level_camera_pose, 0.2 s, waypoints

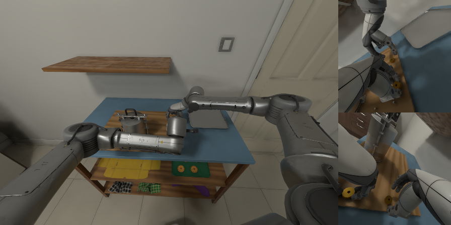R 35 496 541, 0 100 -1, -93 0 37, 48, tips 13 19 134, 26 83 135, 7 82 135, -11 43 71. L 31 526 428, 0 100 0, 14 0 -99, 20, tips 15 -30 135, 26 -65 136, 7 -66 135, -11 -43 71. Base. Head -14 38. Camera 555, 0 62 79, 100 0 0
R509624385500600499407500537048t500500500i500500500m500500500r500500500 L508632357500600500514500401020t500500500i500500500m500500500r500500500 B500500500 E500500

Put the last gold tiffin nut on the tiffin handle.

R509624385500600499407500537047t500501500i500499500 L508631357500600500514500401003t501487497i499503498m500505498r500500498
